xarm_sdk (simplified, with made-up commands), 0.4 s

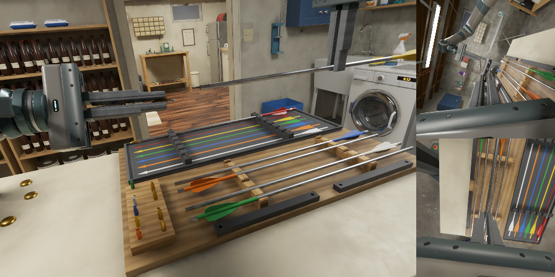R 503 -398 284, -1 0 -100, 98 -22 0, 8. L 588 -9 268, -24 -97 -7, -45 18 -88, 7. Base. Camera 202 128 373, 78 -47 -42, -54 -84 -7
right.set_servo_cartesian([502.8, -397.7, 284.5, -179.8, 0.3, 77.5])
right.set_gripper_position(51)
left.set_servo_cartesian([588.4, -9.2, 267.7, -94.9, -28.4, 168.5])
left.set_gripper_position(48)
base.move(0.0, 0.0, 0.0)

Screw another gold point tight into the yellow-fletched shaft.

right.set_servo_cartesian([502.7, -399.1, 284.0, -179.8, 0.2, 77.4])
right.set_gripper_position(0)
left.set_servo_cartesian([582.0, -34.0, 278.4, -90.3, -38.2, 167.9])
left.set_gripper_position(3)
base.move(0.2, -0.1, 0.0)
